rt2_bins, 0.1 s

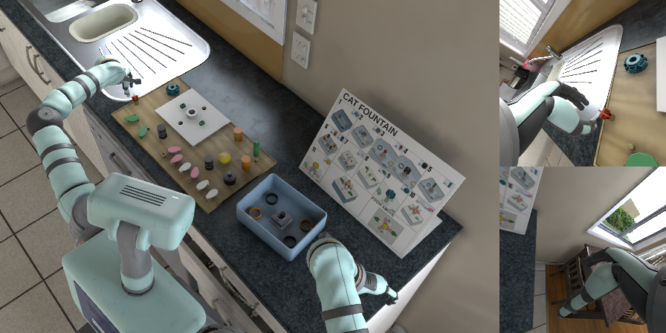R 365 -361 285, 0 0 -100, 64 -77 0, 81, tips 13 -10 103, 18 89 104, 3 90 105. L 499 680 81, 0 0 -100, -68 -74 0, 30, tips 13 -18 104, 20 -60 105, 5 -61 105. Base. Camera -83 -455 1269, 43 41 -80, 69 -72 0

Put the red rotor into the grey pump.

0 128 128 128 128 128 128 0 128 128 128 128 128 128 128 128 128 128 128 128 128 128 128 161 128 128 128 128 128 128 128 128 128 128 128 128
